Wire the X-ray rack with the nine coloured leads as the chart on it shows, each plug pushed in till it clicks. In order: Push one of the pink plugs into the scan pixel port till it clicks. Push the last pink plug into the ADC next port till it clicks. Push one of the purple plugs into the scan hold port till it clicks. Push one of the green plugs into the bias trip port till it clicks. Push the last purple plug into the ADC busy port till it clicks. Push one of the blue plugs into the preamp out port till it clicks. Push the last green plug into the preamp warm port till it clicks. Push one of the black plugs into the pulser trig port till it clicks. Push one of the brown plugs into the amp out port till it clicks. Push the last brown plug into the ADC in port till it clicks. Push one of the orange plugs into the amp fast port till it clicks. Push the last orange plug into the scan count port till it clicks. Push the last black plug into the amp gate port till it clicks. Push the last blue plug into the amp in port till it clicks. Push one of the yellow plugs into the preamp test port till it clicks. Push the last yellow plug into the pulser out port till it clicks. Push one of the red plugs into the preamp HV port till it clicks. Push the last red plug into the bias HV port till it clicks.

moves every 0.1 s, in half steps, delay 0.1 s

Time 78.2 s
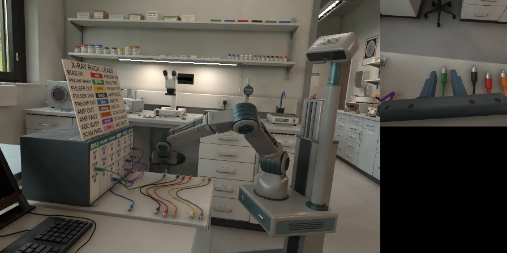C508 R474602558497579561600500506027e552523490

R499520503
R500514500
R500506500500500500473
hold
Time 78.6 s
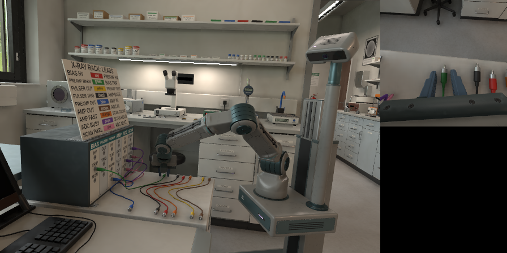C508 R474605559497579561600500506012e551524490

hold
hold
R501486497500498500500
R502464492500492500500
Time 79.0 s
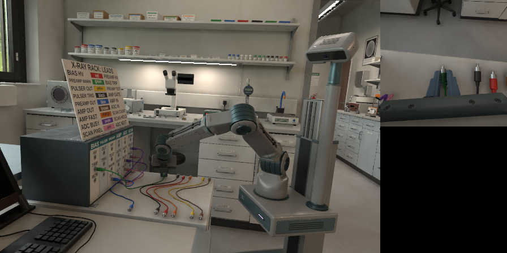C508 R474605559497579561600500506012e551523490

R496436483500478500500
R491416475500460500500
R474410460500444500500
R452420438498436501500
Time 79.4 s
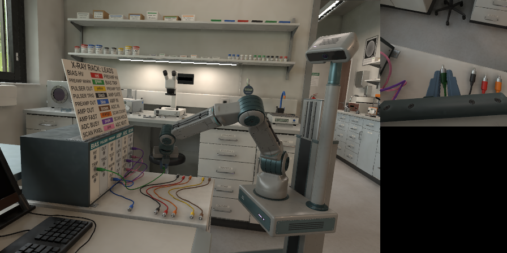C508 R472590554482579558595500530012e561512494

R433434419500432500500
R426446412500430500500
R424458409498430501500
R421470408498430501500
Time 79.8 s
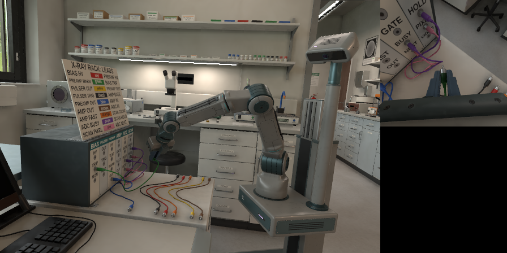C508 R456578534455580540566500575012e566503502

R419484405498430501500
R418496403498430501500
R421512411498436501500
R427526424498446501500
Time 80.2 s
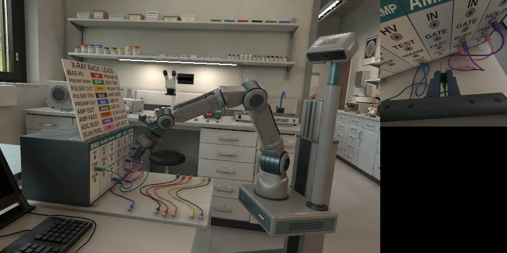C508 R440578516442580517526499596012e559502510

R441540445498462501500
R460548471498480501500
R479542490
R492524498
